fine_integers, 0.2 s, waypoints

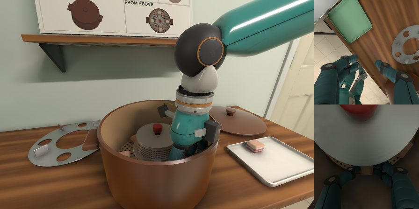R 374 -129 43, 0 0 -100, 50 -86 0, 25, tips 0 -22 145, 12 21 147, -12 20 147. L 391 322 206, 1 -1 -100, 80 -60 1, 39, tips 0 29 146, 12 -28 146, -12 -28 146. Base. Head -14 22. Camera 198 -23 275, 90 -23 -37, -24 -97 0
37362,-12949,4293,-30316,-8184,46,2514,0,-2172,14525,1151,2069,14669,-1151,2035,14685,39124,32190,20640,27987,14015,129,3941,0,2871,14567,1151,-2791,14633,-1151,-2769,14635,0,0,0,-2458,3828

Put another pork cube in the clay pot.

37371,-12956,4320,-30331,-8276,70,1051,0,-1972,14475,1152,1869,14619,-1151,1835,14635,39153,32223,20634,28088,13964,157,3890,0,2850,14554,1152,-2735,14699,-1151,-2778,14629,-7,-13,-1,-2438,3829
